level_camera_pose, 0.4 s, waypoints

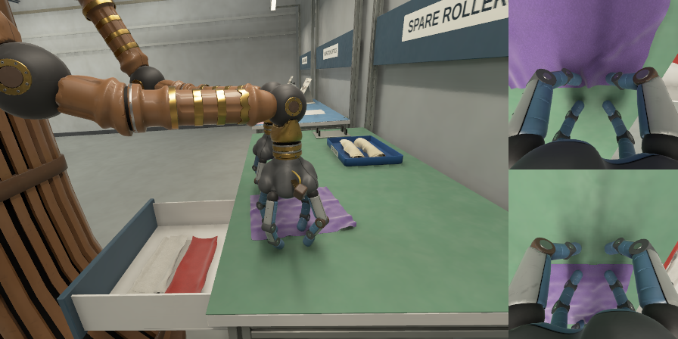R 58 346 512, 0 100 -5, -76 3 65, 70, tips 0 -44 179, 43 0 179, 2 45 179, -45 -1 179. L 45 347 775, -1 100 5, -65 4 -76, 66, tips 0 45 178, 42 0 177, 0 -41 177, -41 0 177. Base. Camera 1186, -2 34 94, 100 7 0
R515587378500600495424503565070t500500500i500500500m500500500r500500500 L511587444499600505435504424066t500500500i500500500m500500500r500500500 B500500500

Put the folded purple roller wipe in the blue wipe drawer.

R514587379500600495424504565056t500508500i494500500m498492500r507501500 L512587443500600506435504424059t500496500i497500500m500503500r502500500
